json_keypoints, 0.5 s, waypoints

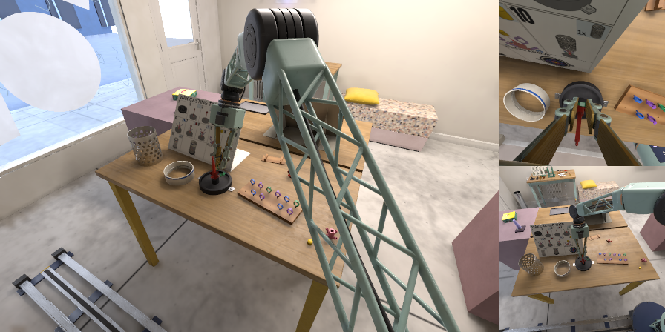R 853 354 89, -34 18 -92, -44 -90 -1, 21. Base. Camera 67 212 651, 80 1 -59, 2 -100 0
{"arm": {"points": [893.8, 333.1, 199.5, 861.6, 372.5, 89.0, 843.5, 336.0, 88.8]}, "base": [0.0, 0.0, 0.000]}

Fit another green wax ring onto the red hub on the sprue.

{"arm": {"points": [891.7, 333.9, 198.4, 862.9, 380.0, 87.8, 838.0, 329.9, 87.5]}, "base": [0.1, 0.1, 0.000]}
